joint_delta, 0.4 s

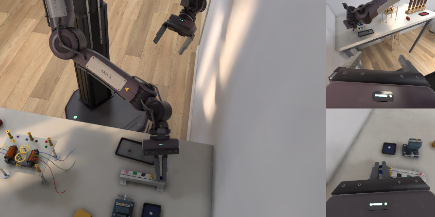R joints 30 19 -43 56 30 -50 -127, 680 -337 46, 61 -52 -60, -65 -76 0, 9. L joints 25 66 -66 120 -24 10 -151, 353 42 159, 14 -87 -47, -99 -9 -13, 110. Torso joints 824. Camera 879 -677 888, -35 51 -78, 73 67 11

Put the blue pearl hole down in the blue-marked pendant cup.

R498502500504500497500491
